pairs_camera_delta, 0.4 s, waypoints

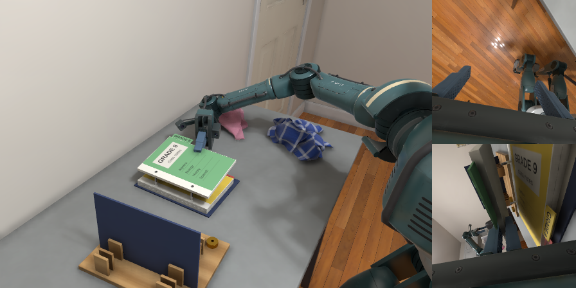R -48 19 1048, -16 63 -76, 2 77 64, 8. L 226 249 294, -7 85 52, -8 -53 85, 110. Base. Camera 645, 7 -85 -52

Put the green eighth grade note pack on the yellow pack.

R: position x=-1 y=+11 z=+6 rotation rx=-1.2 ry=-0.5 rz=+0.8 grip=-8 | L: position x=+0 y=+0 z=+0
